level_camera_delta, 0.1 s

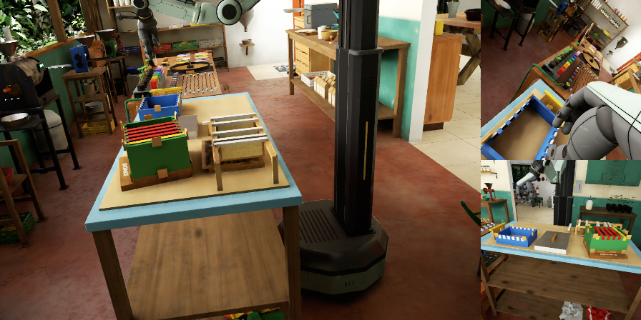R -413 233 1732, 6 100 -3, -19 4 98, 28, tips 19 33 149, 31 80 150, 8 80 150, -13 48 80. Base. Camera 1403, -3 40 91, 100 8 0

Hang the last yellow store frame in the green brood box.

R494487551501501499499t500500500i500500500m500500500r500500500 B500500500
